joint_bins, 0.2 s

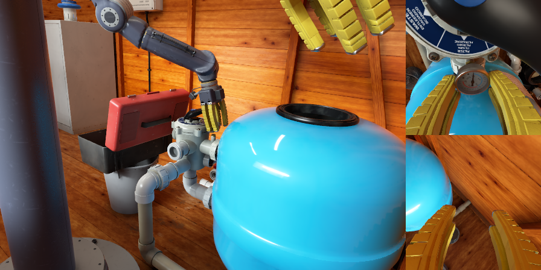R joints 17 73 -55 124 30 -68 100, 475 -452 815, 63 -13 -77, -19 -98 0, 59. L joints 21 11 -25 52 43 -64 -22, 581 225 493, 22 -13 -97, 75 66 9, 48. Camera 229 -725 804, 28 90 -32, 96 -28 5

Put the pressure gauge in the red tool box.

128 128 128 128 128 128 128 133 126 129 129 136 129 121 132 90
